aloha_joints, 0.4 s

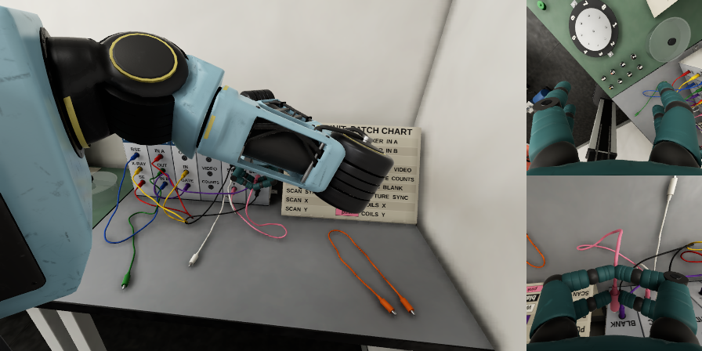R joints -50 53 50 122 68 -97 -49, 271 -484 150, -1 2 -100, 64 77 0, 0, tips 19 -5 108, 19 6 108, -19 11 107, -19 -10 107. L joints 125 16 -124 69 -50 84 -32, 547 106 361, 0 0 -100, 29 -96 0, 112, tips 19 66 131, 19 -66 131, -19 -66 131, -19 66 131. Torso joints 768. Base. Camera -256 -198 520, 76 -44 -48, -49 -87 3
[2.182, 0.278, -2.166, 1.207, -0.879, 1.459, -0.566, 1.00, 0.019, 0.066, 0.131, 0.019, -0.066, 0.131, -0.019, -0.066, 0.131, -0.019, 0.066, 0.131, -0.878, 0.927, 0.869, 2.122, 1.191, -1.693, -0.848, 0.00, 0.019, -0.005, 0.108, 0.019, 0.006, 0.108, -0.019, 0.011, 0.107, -0.019, -0.010, 0.107, 0.768, 0.000, 0.000, 0.000]

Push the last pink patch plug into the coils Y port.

[2.185, 0.282, -2.166, 1.212, -0.879, 1.459, -0.565, 1.00, 0.019, 0.066, 0.131, 0.019, -0.066, 0.131, -0.019, -0.066, 0.131, -0.019, 0.066, 0.131, -0.734, 1.174, 0.686, 1.847, 1.273, -1.573, -0.949, 0.00, 0.019, 0.004, 0.100, 0.019, -0.010, 0.094, -0.019, -0.003, 0.096, -0.019, 0.004, 0.096, 0.768, 0.000, 0.000, 0.000]
